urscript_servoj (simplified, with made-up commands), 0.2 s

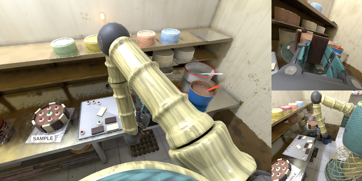R joints 111 -14 9 132 67 103 18, 565 -276 1027, 67 -74 2, -74 -67 0, 46. Torso joints 787. Base. Camera 129 -27 1640, 69 -24 -69, -32 -95 0
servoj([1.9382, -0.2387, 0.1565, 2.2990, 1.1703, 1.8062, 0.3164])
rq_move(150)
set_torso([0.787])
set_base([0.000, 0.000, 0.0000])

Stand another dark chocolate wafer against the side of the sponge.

servoj([1.9330, -0.2306, 0.1373, 2.2875, 1.1507, 1.7955, 0.3122])
rq_move(163)
set_base([0.000, 0.000, -0.0001])
